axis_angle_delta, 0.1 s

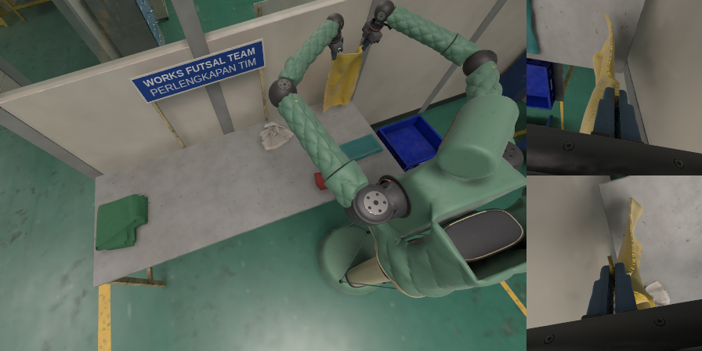R 946 -273 1291, 20 11 -97, -98 0 -20, 4. L 946 -91 1292, 10 -23 -97, 99 0 11, 3. Base. Camera -75 601 2160, 46 -7 -88, -33 -94 -9

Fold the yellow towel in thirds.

right position: 1.0 -0.5 -0.4; rotation: -0.19 -0.98 0.00 1.3; gripper: 0.0
left position: 1.0 0.2 -0.5; rotation: 0.18 -0.98 0.00 3.8; gripper: 0.0
base: 0.0 0.0 0.0
